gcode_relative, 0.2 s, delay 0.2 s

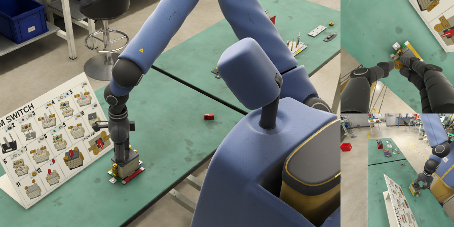R 511 131 104, 0 0 -100, 76 -65 0, 11, tips 0 -17 176, 15 15 177, -15 17 178. Base. Camera -477 835 1236, 57 -54 -62, -69 -73 0

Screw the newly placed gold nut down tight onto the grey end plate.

G91 G1 X0.9 Y0.0 Z0.0 A0.1 B0.1 C-21.0 S0.0
